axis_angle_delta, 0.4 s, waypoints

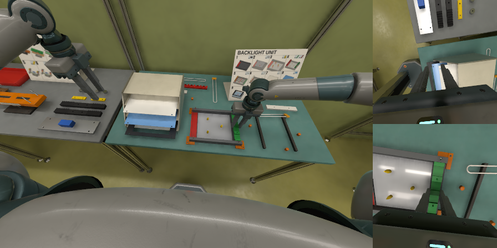R 526 -238 36, -1 1 -100, 0 -100 -1, 30. L 478 419 267, 0 0 -100, 100 0 0, 40. Base. Head 6 57. Camera 125 8 636, 54 5 -84, 10 -100 0

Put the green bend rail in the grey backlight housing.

right position: -0.1 -0.1 -1.2; rotation: 0.08 0.98 0.21 0.3; gripper: 2.2
left position: 0.0 0.0 0.0; rotation: 0.93 -0.38 -0.01 0.4
base: 0.1 0.0 0.0
head: -0.2 -0.1
